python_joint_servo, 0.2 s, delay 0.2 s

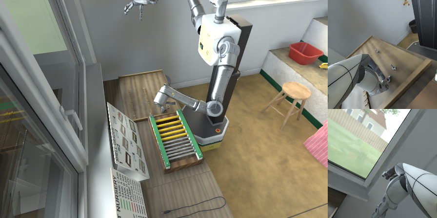R joints -12 128 29 112 -102 43 -115, 589 -354 493, 43 0 -90, 89 -15 43, 104, tips 9 -10 133, 25 112 135, 7 113 135, -11 113 131. L joints 24 41 -21 105 83 -92 -61, 531 242 30, 0 0 -100, 21 98 0, 4, tips 16 -36 134, 17 -65 135, 7 -47 80, -10 -43 72. Torso joints 731. Base. Camera 810 1207 1101, -20 -66 -73, -96 28 0
right.servo_j([-0.216, 2.229, 0.501, 1.948, -1.777, 0.748, -2.004])
right.gripper.move(0.104)
right.move_thumb(0.009, -0.010, 0.133)
right.move_index(0.025, 0.112, 0.135)
right.move_middle(0.007, 0.113, 0.135)
right.move_ring(-0.011, 0.113, 0.131)
left.servo_j([0.421, 0.714, -0.365, 1.840, 1.450, -1.607, -1.069])
left.gripper.move(0.004)
left.move_thumb(0.016, -0.036, 0.134)
left.move_index(0.017, -0.065, 0.135)
left.move_middle(0.007, -0.047, 0.080)
left.move_ring(-0.010, -0.043, 0.072)
torso.move(0.731)
base.move(0.000, 0.000, 0.000)

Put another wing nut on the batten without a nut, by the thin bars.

right.servo_j([-0.216, 2.229, 0.501, 1.948, -1.776, 0.747, -2.004])
left.gripper.move(0.000)
left.move_thumb(0.018, -0.044, 0.134)
left.move_index(0.018, -0.059, 0.135)
